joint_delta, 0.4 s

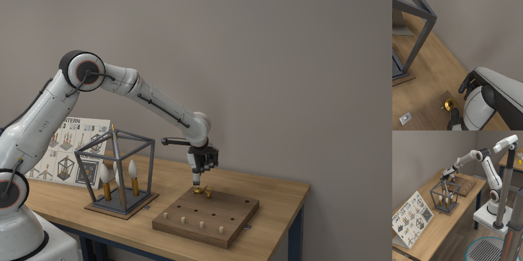R joints 15 37 92 41 43 -101, 725 -54 51, 0 1 -100, 81 58 1, 29, tips 23 32 156, 23 102 157, 9 62 106, -14 57 94, -31 56 84. Torso joints 576. Base. Camera -231 -965 680, 69 65 -31, 67 -74 -6

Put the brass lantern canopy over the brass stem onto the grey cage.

R499526507550471455501t500500500i500500500m501500500r500500501l500500500 B500500500
